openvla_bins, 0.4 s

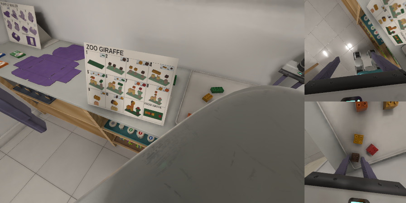R 685 -50 634, 10 56 82, -58 -64 51, 45. L -277 79 198, 0 62 78, 80 -47 37, 128. Base. Head -37 52. Camera 499, 0 -62 -78

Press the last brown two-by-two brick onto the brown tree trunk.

128 126 126 128 128 128 39 128 128 128 128 128 128 255 128 128 128 128 128
